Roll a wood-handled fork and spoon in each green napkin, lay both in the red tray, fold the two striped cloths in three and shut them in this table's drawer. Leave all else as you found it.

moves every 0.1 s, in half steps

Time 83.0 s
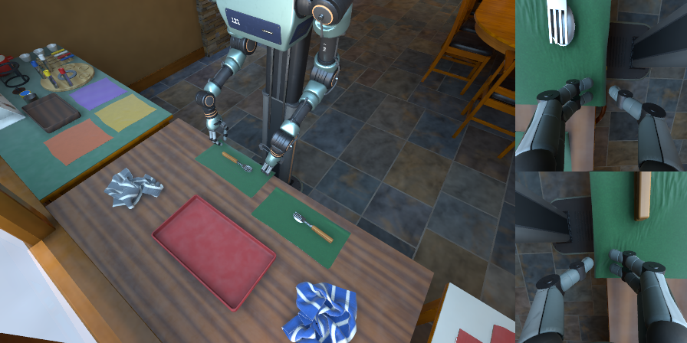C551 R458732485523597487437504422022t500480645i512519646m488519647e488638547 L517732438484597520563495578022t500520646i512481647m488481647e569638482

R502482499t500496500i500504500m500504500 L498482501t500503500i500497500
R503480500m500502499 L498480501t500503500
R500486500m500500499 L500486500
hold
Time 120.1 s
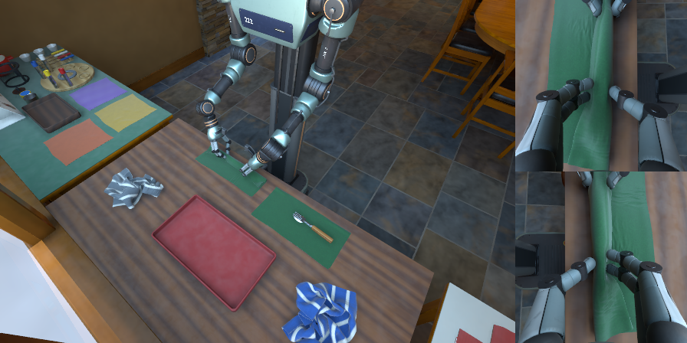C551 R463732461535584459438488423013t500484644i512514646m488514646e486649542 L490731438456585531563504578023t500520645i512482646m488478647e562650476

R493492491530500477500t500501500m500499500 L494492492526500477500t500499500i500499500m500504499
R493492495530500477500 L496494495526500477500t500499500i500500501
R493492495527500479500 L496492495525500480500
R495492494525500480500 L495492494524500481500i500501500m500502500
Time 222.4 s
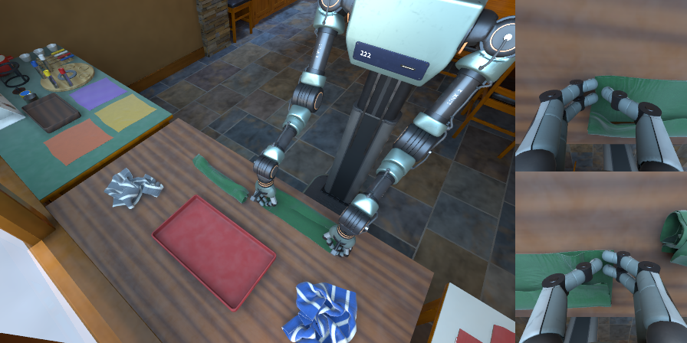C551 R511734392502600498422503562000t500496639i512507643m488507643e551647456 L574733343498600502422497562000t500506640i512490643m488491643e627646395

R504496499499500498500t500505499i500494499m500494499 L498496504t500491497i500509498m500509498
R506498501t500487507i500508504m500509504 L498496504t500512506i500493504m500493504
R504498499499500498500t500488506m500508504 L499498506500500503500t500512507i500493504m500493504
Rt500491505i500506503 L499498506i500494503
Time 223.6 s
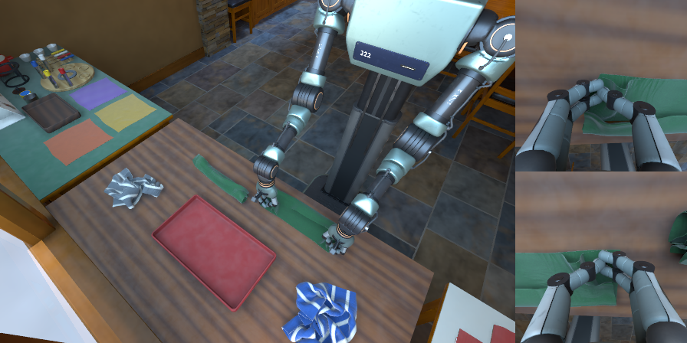C551 R513733391505600497422506562000t500496643i512506645m488505645e551647456 L572733345495600505422493562000t500505643i512494645m488495645e627646396

R501498502497500500500t500497504i500501503 L501498502t500504504i500499503m500499503
Rt500501502i500498501m500497501 Lt500498502i500503501m500503501
Rt500504501i500496501m500496501 Lt500495500i500504500m500505500
Rt500505500i500495500m500495500 Lt500495500i500505500m500505500
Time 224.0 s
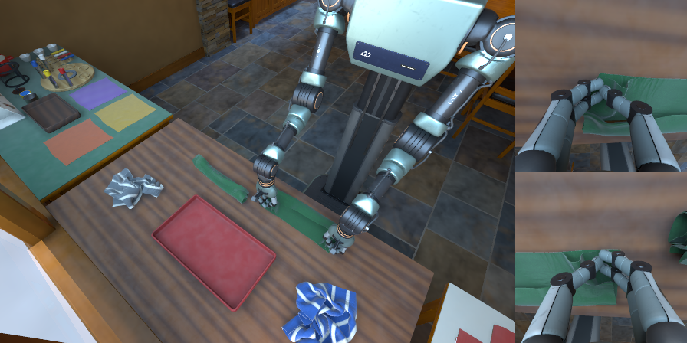C551 R513733391505600495422507562000t500495646i512505647m488504647e551647456 L572733345495600505422493562000t500506646i512496647m488496647e627646395

Rt500503500i500497500m500498500 Lt500496498i500503499m500504498
Rt500510495i500492496m500492496 Lt500487494i500509496m500510495
R502502503t500518490i500486493m500486493 Lt500480488i500515492m500516491
Rt500523486i500482490m500482490 Lt500478487i500516491m500517491
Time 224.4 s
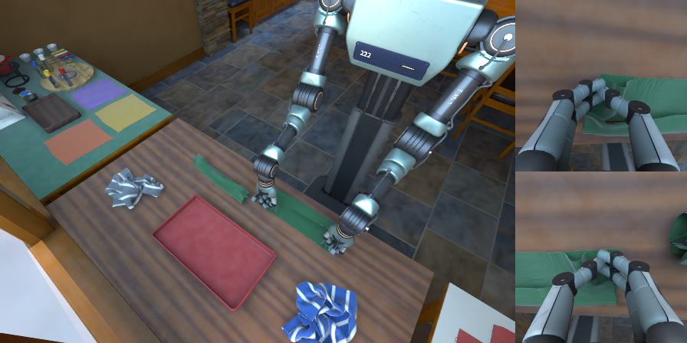C551 R513733391505600495422507562000t500498645i512502646m488502647e551647456 L572733345495600505422493562000t500502645i512498646m488498646e627646395

Lt500480488i500516492
Rt500520488i500485492
Lt500482489
hold
R501496502 L501496502
R498488504 L504486499
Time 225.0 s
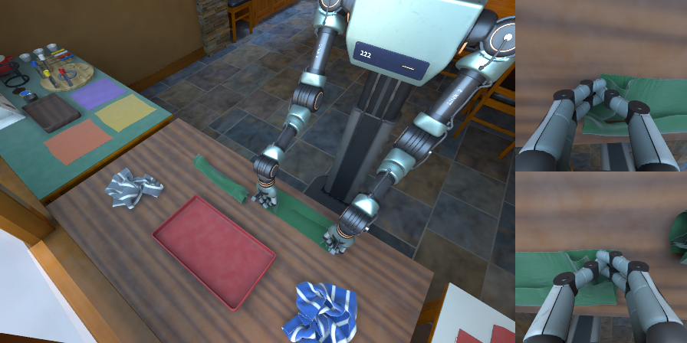C551 R513733391505600496422507562000t500500644i512501646m488501646e551647457 L572733345495600505422493562000t500501644i512499646m488499646e628646395

R495476504500500497500t500518489m500484492 L506474498501500502500i500514492m500515492
R492458506504500492500t500510493i500492495m500491495 L509458493507500499500t500490493i500508495m500508495
R491448507507502487500t500496499i500504499m500504499 L511450491513500497500t500504499i500495499m500496499
R492462503506502488500t500485501i500513500m500513500 L508462491512500499500t500514501i500487501m500487501
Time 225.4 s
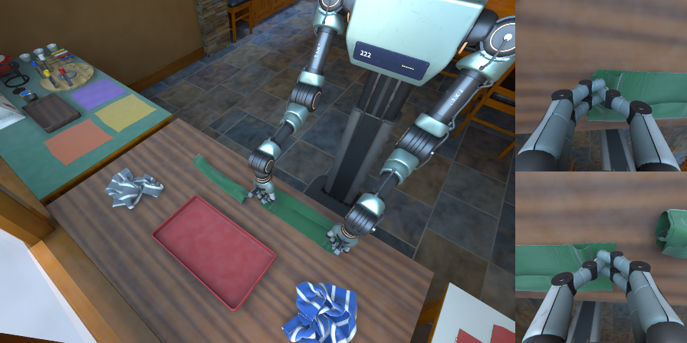C551 R511725392512599499423510563000t500497644i512503645m488503646e549647457 L574725343495599511422490562000t500503644i512497645m488497645e629647394

R498484501t500485501i500513501m500513500 L504486499t500514501i500487501m500487501
Rt500488502m500511501
Lt500505501
R501498504498492501500t500497500i500503500m500503500 L501496502500508500500t500503500i500497500m500497500
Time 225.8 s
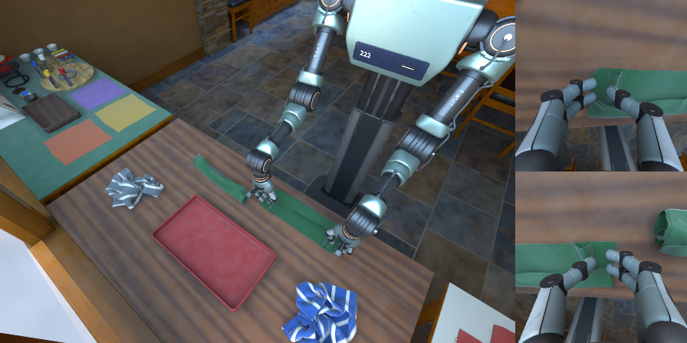C551 R511724392513599499423511563014t500484646i512515647m488515646e548646456 L574724343495599512422489562014t500516645i512485646m488485647e629646393

R500498503494456502500m500502500 L501498502498544504500
R500500500488416501500t500498500i500502500m500502500 L500498500495582509500t500502500i500498500m500498500
R502498499487394500500 L501500502494606512500
R501498502486392501500t500498500i500502500m500502500 L501498502495608514500t500502500i500498500m500498500
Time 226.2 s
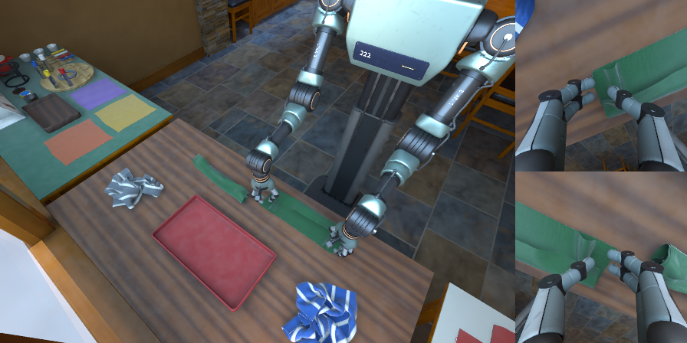C551 R511725392513599499401513509018t500482645i512517646m488517646e548646456 L574724343496599512469488594018t500518645i512483646m488483647e629646393

R501498502486390501500 L501498502495612514500
R502498503486390501500t500498500i500502500m500502500 L502496503495610514500t500502500i500498500m500498500
R501496502486390501500 L502498503495610514500
R502498503486390501500t500498500i500502500m500502500 L501498502495610514500t500502500i500498500m500498500
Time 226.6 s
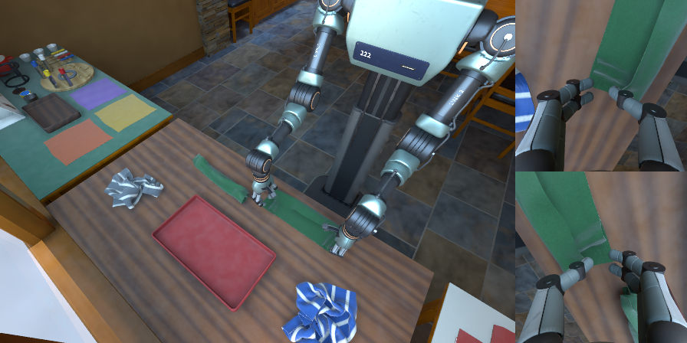C551 R511725392513599499424509436022t500480645i512519646m488519646e548646456 L574724343496599512546491588022t500520645i512481646m488481647e629646393

R501498502486392501500 L501498502494608512500
R501498502486392501500t500498500i500502500m500502500 L501498502494608512500t500502500i500498500m500498500
R501498502486390501500 L501498502495608514500
R501498502486388501500t500498500i500502500m500502500 L501498502495612514500t500502500i500498500m500498500
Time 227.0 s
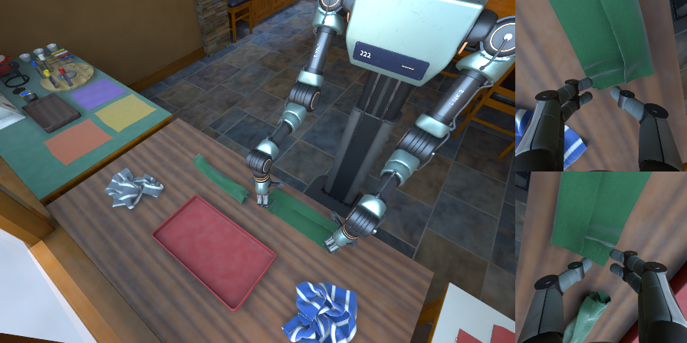C551 R511725392513599499480502402026t500478645i512521647m488521646e548646456 L574724343496599512591499541025t500522645i512480646m488480647e629646393

R501498502486388501500t500499500 L501498502495612514500
R501496502486390501500t500498500i500502500m500502500 L501498502495610514500t500502500i500498500m500498500
R501498502486390501500 L501496502495610514500
R501498502487398500500t500499500 L501498502494602512500
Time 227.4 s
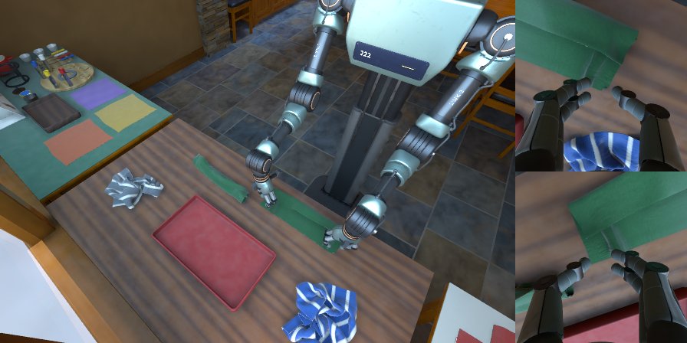C551 R511725392513599499563491423030t500476645i512523647m488523646e548646456 L574724343496599512589509456029t500524645i512478647m488478647e629646393

R501498502490434500500 L501498502496568508500
R501498502496474501500
hold
hold
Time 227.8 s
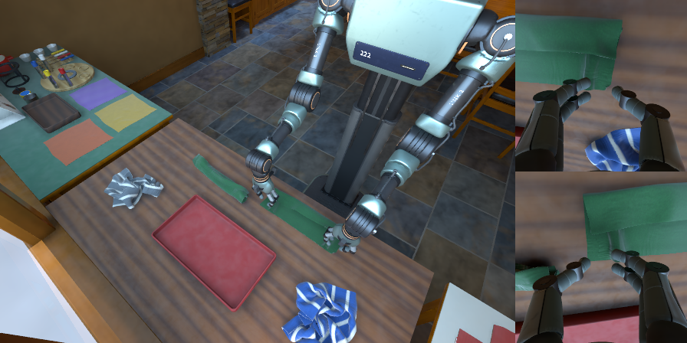C551 R511725392513599499577489437030t500476646i512523647m488523647e548646456 L573724343496599512578511438030t500524645i512477647m488477647e629646393

R498506504504500499500 L509508498502500496500
R495516509509500498500 L513520495504500492500
R491524512512500499500 L515526493504500489500
R491522512510500500500 L512522493503500490500
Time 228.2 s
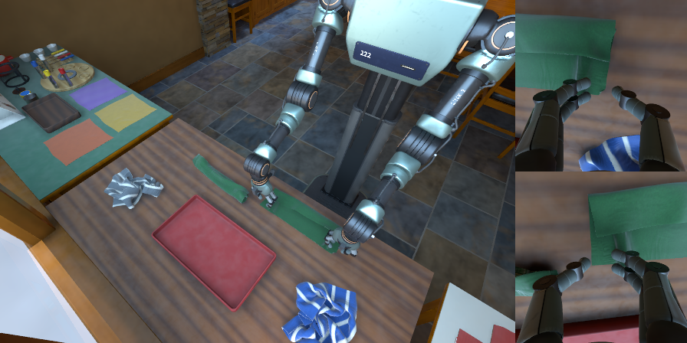C551 R509729394514599505577492437030t500476646i512523647m488523647e545644453 L576729342501599515578508439030t500524645i512477647m488477647e627643389

L510512497502500493500
R499502506503500500500
hold
hold
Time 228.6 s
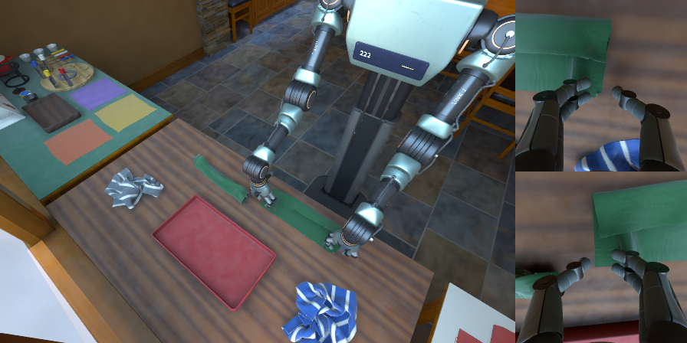C551 R509730394514599507577494437030t500476646i512523647m488523647e543642451 L577730342503599515579507439030t500524645i512477647m488477647e625641386

R502506503 L501508502
R501516502 L501518502
R501516502 L501516502
R501510502 L501510502
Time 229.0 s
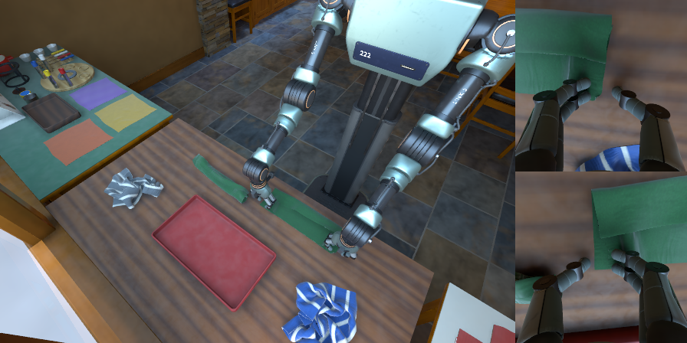C551 R509733394514599507577494437030t500476646i512523647m488523647e541640450 L577733341504599515579507439030t500524645i512477647m488477647e624639384

R502504503 L502504503
R502504503 L502504503
R504504502 L501504504t500501501
L499504506500500500500
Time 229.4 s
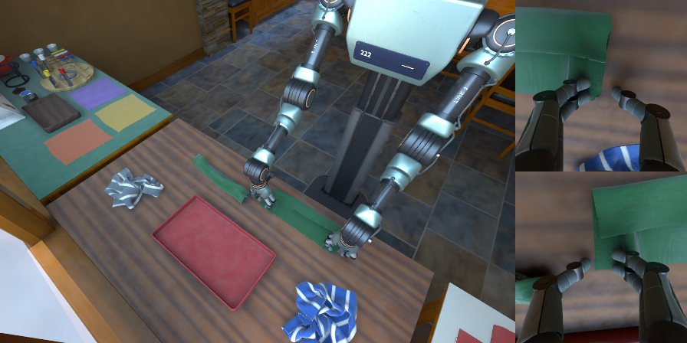C551 R509733394513599507577494437029t500476645i512523647m488523646e541639449 L577733341504599515579506439029t500524645i512477647m488477647e623638384

R507504499 L496504508
R509504498 L493504511t500501501
R510504497 L490504513t500500501
R510504497 L488506514
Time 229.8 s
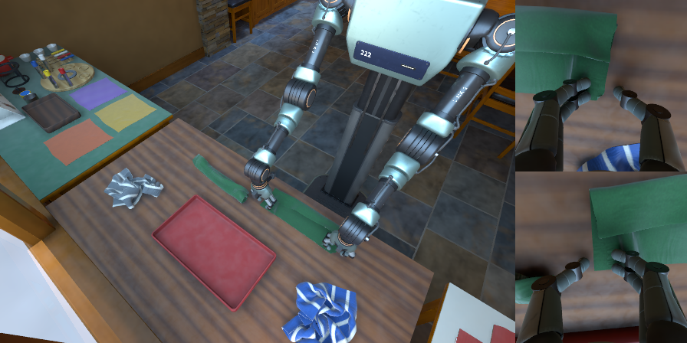C551 R509733394513599507577495437032t500474645i512523647m488523646e541639449 L575733342504599514579505439032t500527646i512477647m488477647e622638384

R510504497 L493506513
Lt500497500
Rt500502500 Lt500496500
Rt500503500 Lt500495500
Rt500504500i500499500m500499500 Lt500494499i500501500m500501500
Rt500505499i500497499m500497499 L499506511t500494498i500503499m500503499
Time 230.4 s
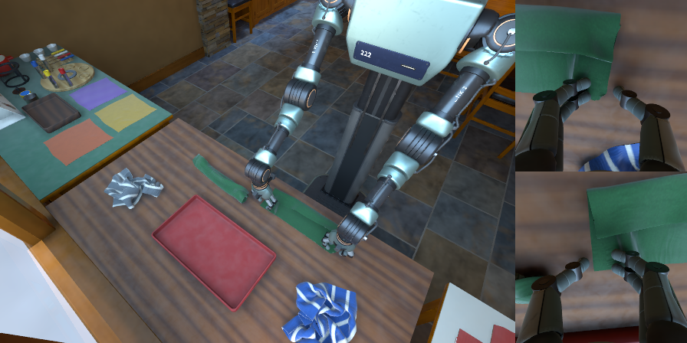C551 R510733393513599507577495437032t500474646i512523647m488523646e541639448 L574733342504599513579505439032t500526646i512477647m488477647e622638384

R507504499t500510497i500492498m500493498 L497506512t500491497i500507498m500507498
R510504500498500497500t500516494i500487496m500488496 L497504510504500502500t500486495i500511497m500511497
R510502500t500516495i500488497m500488497 L499502508504500505500t500487496m500510497
R506498501498500497500t500513495i500489497m500489497 L501500507t500486495i500511497m500512497
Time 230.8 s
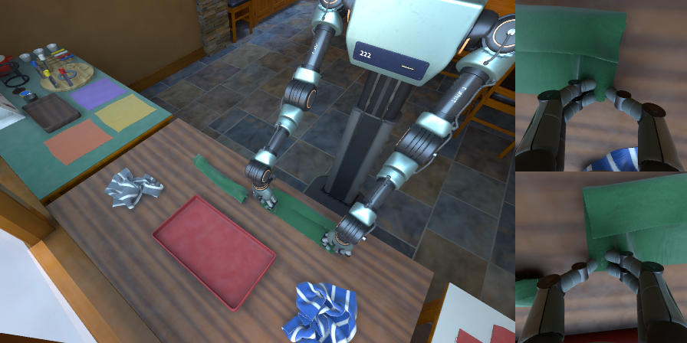C551 R511734393514599507577494437011t500486642i512514644m488515644e542639449 L573734343504599515579506439013t500515642i512485644m488485644e622638384

Rt500508498i500493498m500492499 L501498507t500492498i500507498m500507498
R504496502t500490506i500508504m500507504 L501496507501500502500t500509505i500494503m500493503
R506496501499500498500t500488506i500508504m500509504 L499496506t500511506i500493504m500492504
Rt500490505i500508504m500508504 L501496504501500502500t500506504i500496503m500496503
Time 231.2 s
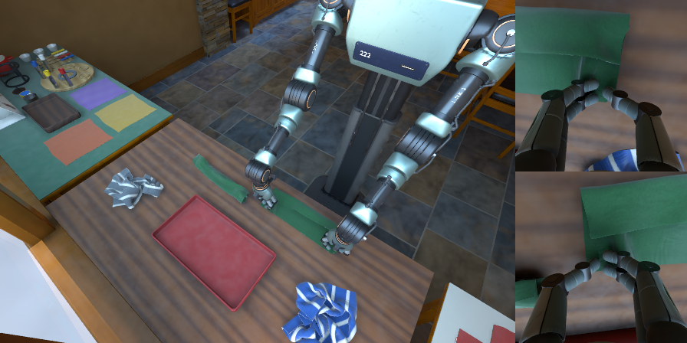C551 R511733392515599506577492437007t500488643i512513645m488511645e542639449 L573733344502599516579508439008t500512643i512487645m488487645e622638385

R504498502499500498500t500496502i500502501 L501498504t500505502i500497501m500496502
R503500500499500498500t500501500i500498499m500499500 L501500504503500500500t500499500i500503499m500501500
R504502502499500498500t500506498i500494498m500495498 L501502504504500502500t500494498i500506498m500505498
R504502502499502498500t500511496i500490497m500491497 L501502504502500503500t500489496i500510497m500509497
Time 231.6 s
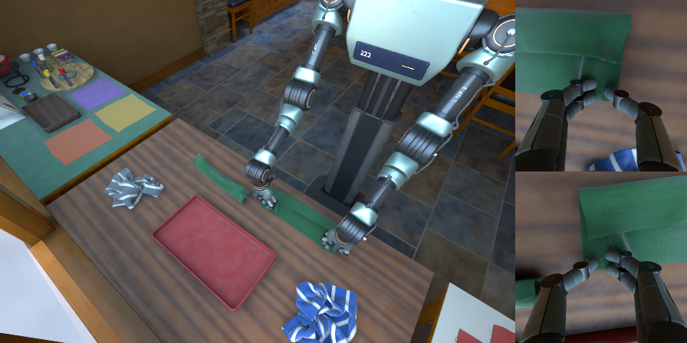C551 R512733392516599505577491437010t500487644i512514646m488514646e541639449 L572733345501599517579509439010t500513644i512486646m488486646e622637384

R504500502498502497500t500513494i500489496m500489496 L501500504t500486494i500511496m500511496
R504498502t500513494i500489495m500489496 L501498504501500502500t500488494i500510496m500510496
R504498502499500498500t500506498i500494498m500494498 L499498506t500495498i500505498m500506498
R504498499499500498500t500503499i500496499m500497499 L501498504502500503500t500502502i500500501m500499501
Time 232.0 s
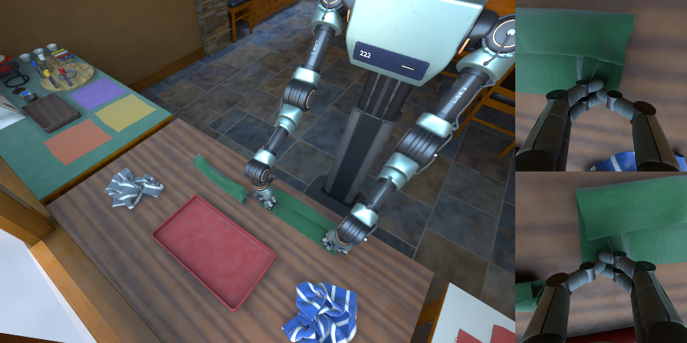C551 R512734392518598504576489436000t500498640i512505643m488504643e541639449 L572734345500598518578511439000t500502640i512495643m488495643e622638384

R504496499m500497500 L501496504t500504503i500498501m500497502
R504496502499500498500t500504499 L501496504501498502500i500499501m500498502
R504498502498500497500t500506498i500494498m500495498 L499498506501498502500t500501501i500501500m500500501
R504498502t500510495i500491496m500492496 Lt500498500i500503500m500502500
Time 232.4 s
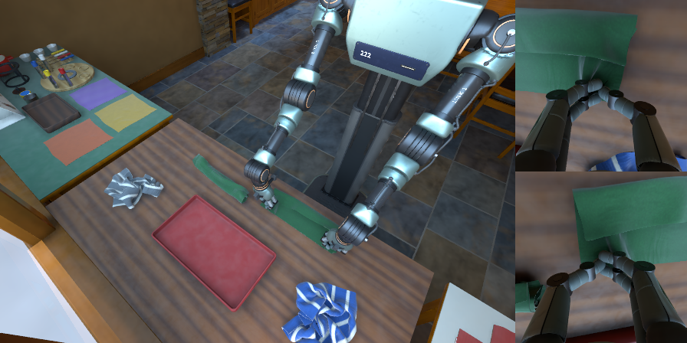C551 R513734391519598503576487437000t500497641i512505644m488504644e541639449 L571734345498598519579514440000t500505642i512494644m488494644e622638384

Rt500511495i500490496m500491496 L501498504501500502500t500497499
R504498502499500498500 L502498503502500503500t500495498i500505498m500503499
Rt500510495i500490496 L502498503t500496499i500504499m500502500
R501498502499500498500t500511494m500490496 Lt500497499i500503499
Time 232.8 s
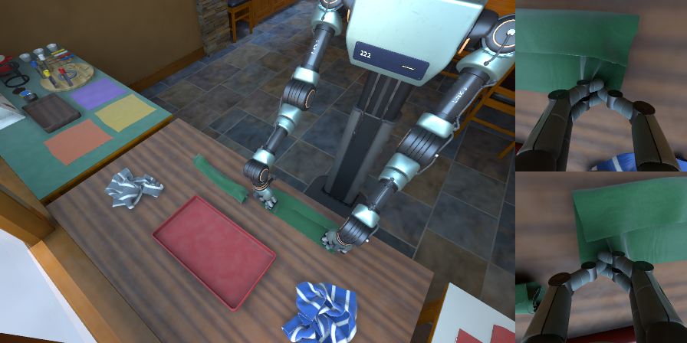C551 R513734391520598502576485437000t500499641i512504644m488504643e541639449 L571734346496598521579516440000t500503642i512496644m488495644e623638384

Ri500489495
Lt500495498i500505498m500504499
R502498503 Lt500492496i500507497m500506498
Lt500491495i500508496m500507497
Lt500489495i500510496m500508497
Lt500488494i500511495m500509496
Lt500488493i500512494
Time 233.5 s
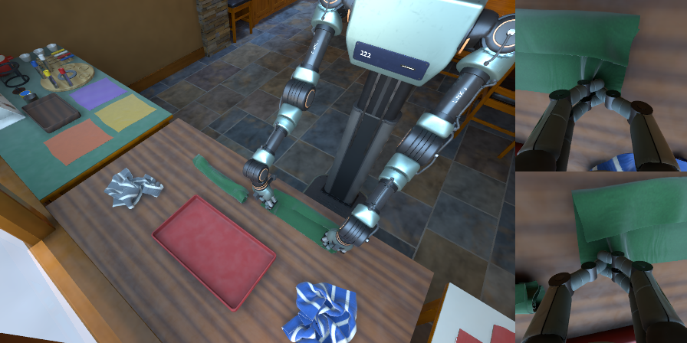C551 R513733391521598501576485437000t500499641i512503644m488503644e540639449 L571734346496598521579516440000t500501642i512496645m488498644e622638384

Lt500487493m500510495
R502492503 L504492502i500512494
R501486504501500502500 L504486502499500498500t500488493
R500484503t500506497i500494497m500494498 L504486502t500493496i500508496m500505497
R502488503501500502500t500496502i500503501m500503501 L503488500497500500500t500504501i500499500m500497501
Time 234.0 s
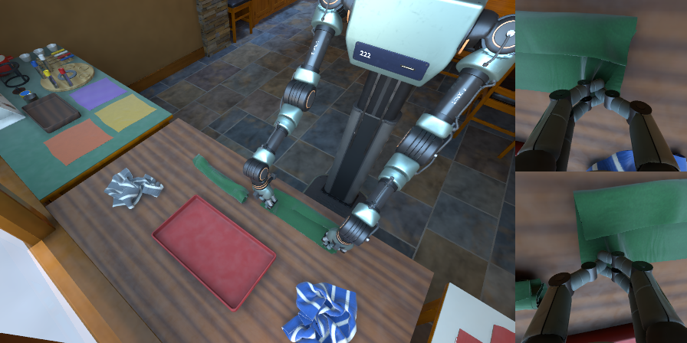C551 R513732391520598502576486437000t500499641i512503644m488503644e542640450 L571732346497598520579515440000t500500642i512496645m488498644e623640386

R502492503502500503500t500489504i500508502m500508502 L504492502498500497500t500512504i500492502m500490503
Rt500489504i500509502m500509502
R500496503502500503500t500489503i500509502m500509502 L501494502498502497500t500512503i500491501m500490502
Ri500505501 Lt500506501i500495501m500495501
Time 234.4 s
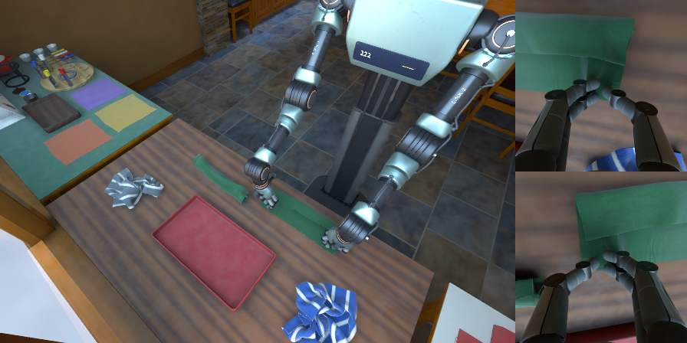C551 R513731392518598504576488436007t500488645i512512646m488512646e543641450 L572731345499598519579512439005t500511645i512489646m488489646e623640386

R500496503502500503500t500494500i500505500m500505500 L502498503499500498500t500506500i500494500m500494500
R501496504 L504498502498500497500m500496500
R501496504501498504500t500495500i500505500m500505500 Lt500505500i500495500m500495500
Rt500497500 Lt500504500m500496500
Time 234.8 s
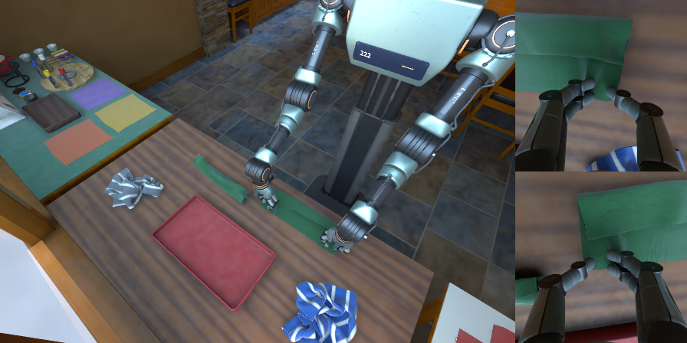C551 R512731392517598505576490436016t500482645i512516646m488516646e543641450 L572731345501598517579510439016t500517645i512484646m488484647e623640387

R502498503 L502496503499500498500
Rm500501500
hold
hold
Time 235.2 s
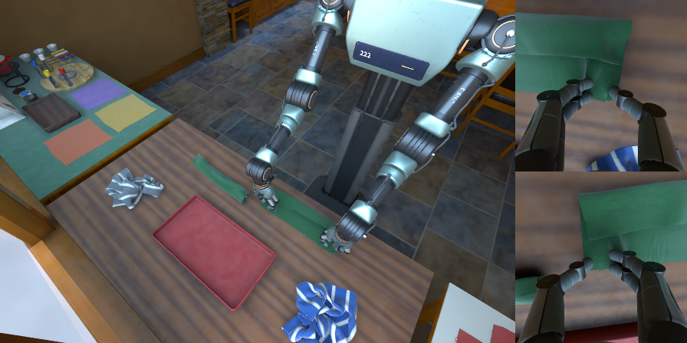C551 R512731392516599505577491437022t500480645i512519647m488519647e544641450 L572731345502599517579509439022t500520646i512481647m488481647e623640387

R504504502 L502504503
R504510502 L501510504
R504510502 L501510504
R501506502 L502506503
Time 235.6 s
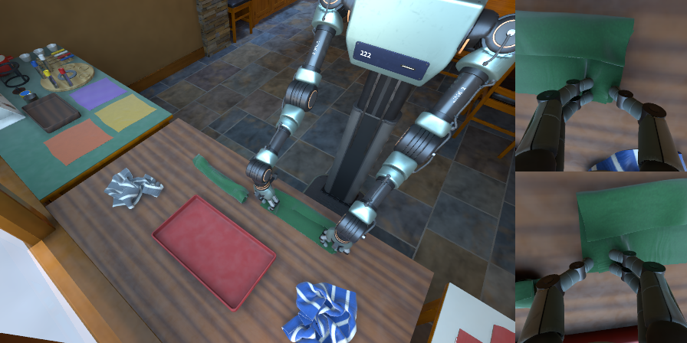C551 R513733392516599505577491437021t500480645i512519647m488519647e543640450 L572733346502599517579509439022t500520645i512481647m488481647e622639386

R502506503 L502506503
Ri500499500 L502508503
R503506500t500503499i500497499m500497499 L501508504501500502500t500497499i500503499m500503499
R503506500500500497500t500506498i500494498m500494498 L501506504t500493498i500506498m500506498
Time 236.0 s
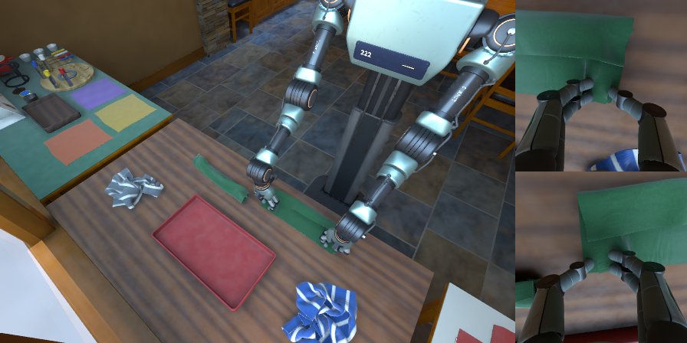C551 R512733392515599505577491437019t500482644i512518646m488518646e542640449 L572733345501599516579509439019t500518644i512482646m488482646e621638385

Rt500511496i500491497m500491497 L501506504502500503500t500488496i500510497m500510497
R504504502t500513495i500489496m500489496 Lt500484494i500512496m500512496
R505502503499500498500t500512496i500490497m500490497 L501502504i500510497m500510497
R504500505t500507498i500494498 Lt500494498
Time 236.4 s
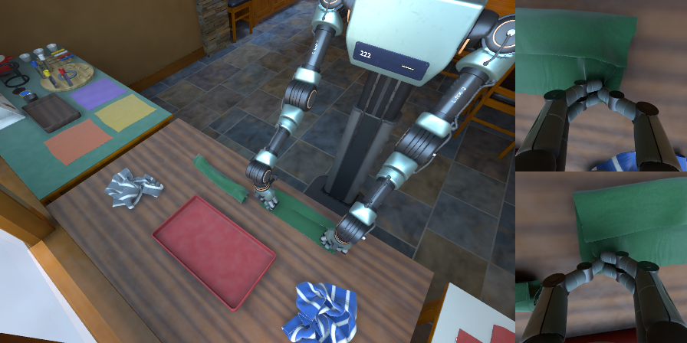C551 R513734392517598505577490437000t500495640i512506643m488508642e542639448 L572734346500599517579510439000t500503639i512494643m488493643e622638385

Rt500502500i500498500m500497500 Lt500501502i500501501m500502501
R502498503499500498500t500499502i500500501m500499501 L504498505501500502500t500503503i500499501m500500501
Rt500497503i500502502m500501502 Lt500505503i500497502m500498502
Rt500493504i500505503m500504503 L501500504t500507504i500495503m500495503
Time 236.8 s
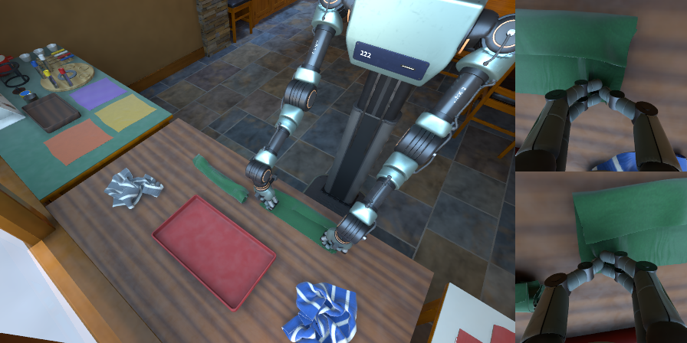C551 R513734392517598504577489437000t500494642i512507644m488507643e542639449 L572734346500598518579511439000t500507642i512493644m488493643e622638385

R504500502t500491504i500507503m500507503 L499500506t500509504i500493503m500493503
R504500502500502500500i500505502m500506503 L499500506501500502500i500495502
R504502502t500493503m500507503 Lt500508503m500493503
R504502502499500498500t500495502 L502502506t500505503i500500501m500496502
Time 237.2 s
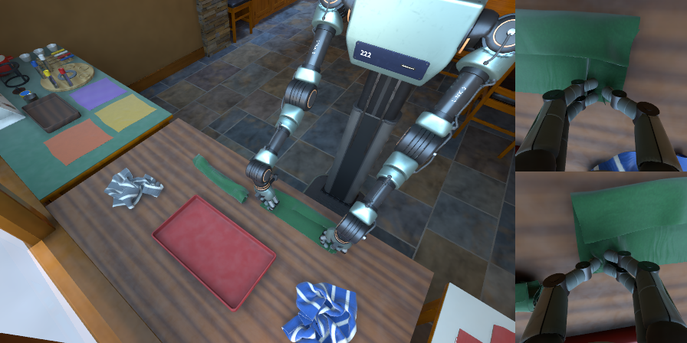C551 R513733391517598503576489436004t500490644i512512646m488510645e542639449 L571733346499598518578512439005t500510643i512487647m488489646e622638385

R506502501t500499501i500498500m500501501 Lt500501501i500503499m500500501
Rt500503499i500495498m500498499 L501504507t500497499i500506498m500503499
Rt500505499i500494498m500496499 Lt500496498i500506497m500505498
Lt500498500i500503499m500503499
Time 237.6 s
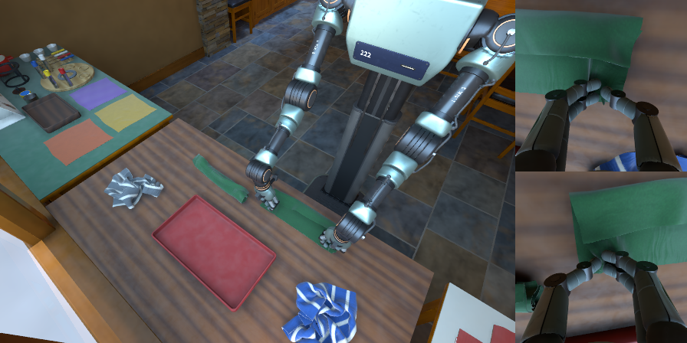C551 R514733391518598503577488437000t500493643i512508645m488509645e542640449 L570734347499598518578512439000t500508643i512492645m488491645e621638385

R504502502 Lm500501500
Rt500500501 Lt500501501i500499501
Rt500498501i500501501m500501501 Lt500502501m500499501
Lm500500501
R502500503500500497500 L502500503503500500500t500499500i500502499m500502500
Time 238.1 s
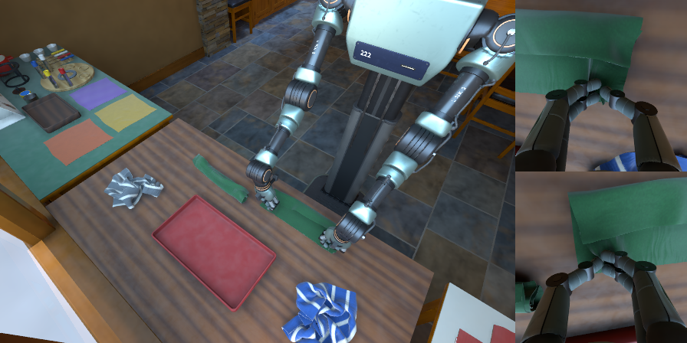C551 R514733391518598503577488437000t500494643i512508645m488508644e542639449 L570733347499598518578512439000t500507643i512492645m488491645e621638385

R504500502t500499501m500501501 L502500506t500497499i500504499m500503500
R506500501499502498500t500502499i500497499m500498500 L501500507502498503500t500492497i500507497m500507498
R507500502499502498500t500507497i500493497m500495499 Lt500489494i500509496m500510496
R507498502498500497500t500513493i500489495m500490496 L502498503501500502500t500487493i500511495m500511495
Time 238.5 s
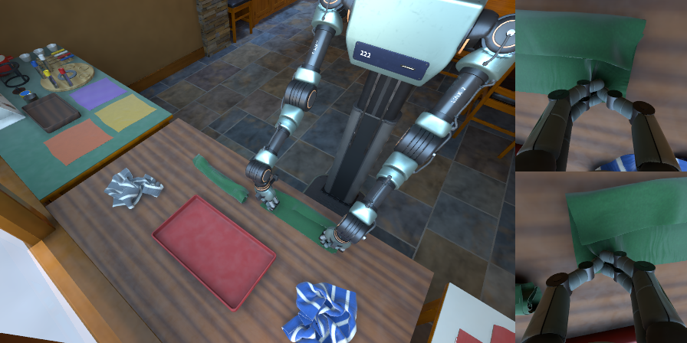C551 R515733390520598502576486436000t500495643i512506645m488506644e542640449 L570734347497598520579515440000t500502641i512496644m488497643e622639386

Rt500515492i500488494m500489495 L502498503501500502500t500488494m500510496
Rt500512494i500490496m500491497 Lt500495498i500506498m500504499
Rt500506498i500495498m500496499 Lt500500501i500501500m500500501
Rt500503499i500497499m500498500 Lt500499500i500503499m500501500
Rt500505498i500495498m500497499 Lt500499500i500503499
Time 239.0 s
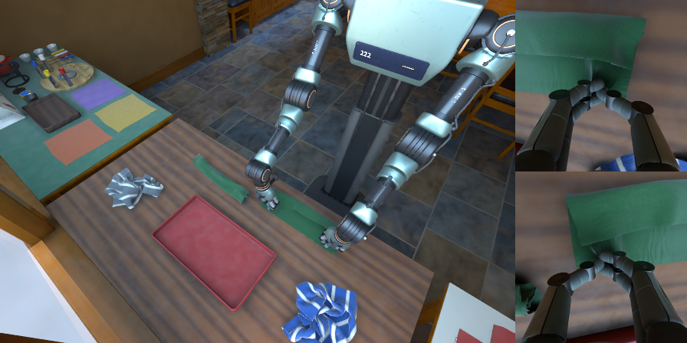C551 R515733390520598501576485437000t500496643i512506645m488506645e542640449 L570734347496598520579515440000t500502642i512496644m488497644e622639386

R502498503496502501500t500504498i500496498 L502498503498500504500
R502494506490502503500t500506497i500494498m500495498 L505494503495500509500
R502490509485500504500t500505498i500495498m500496499 L508490504494500512500
R503486510485500504500t500504498m500497499 L509486505493500513500
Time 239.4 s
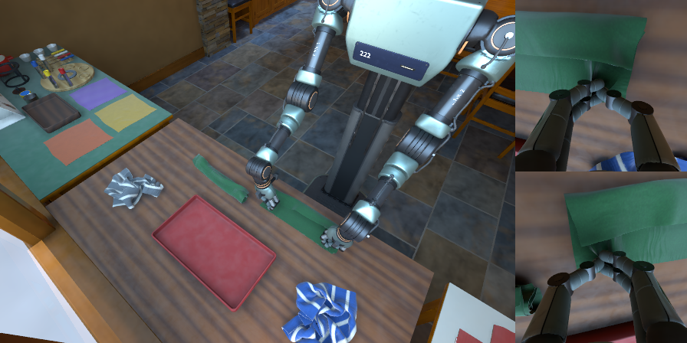C551 R515733391519598497576483437000t500496643i512506645m488506645e546645455 L570733347492598518578517440000t500502642i512496645m488496644e627644390

R502484509487500505500 L510484503493500513500t500498499
R502484509487500505500t500505498m500496499 L511484504491500512500t500497499i500504499m500503499
R503486510484500505500 L510486503491500515500t500495498i500506498m500505499
R503488510482500506500 L509488505490500516500t500493497i500507497m500506498
